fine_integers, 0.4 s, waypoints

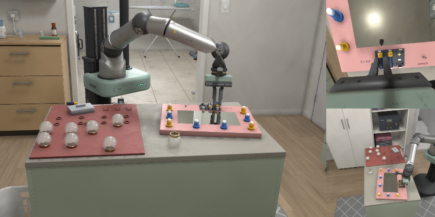R 711 114 49, 13 -11 -98, -65 -76 0, 12. Base. Camera 1679 -988 563, -72 60 -35, 63 78 3
71096,11439,4897,28803,-10695,2523,1224,0,0,0

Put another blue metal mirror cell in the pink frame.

71102,11493,3471,28769,-10779,2534,0,-38,29,-3
